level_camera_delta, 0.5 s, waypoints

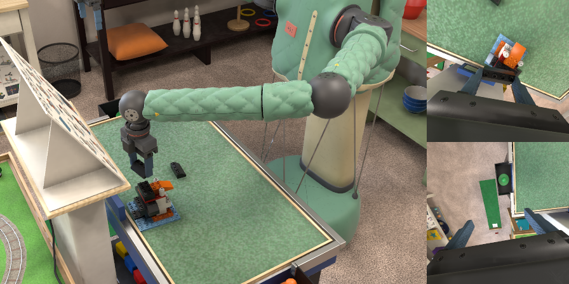R -421 828 1762, 0 100 0, 60 0 -80, 110. L -201 1019 1200, 0 100 0, 68 0 -73, 62. Base. Camera 1198, 0 61 79, 100 -1 0

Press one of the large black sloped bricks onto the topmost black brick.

R500500500500500500500 L512529477500534499490 B500500500
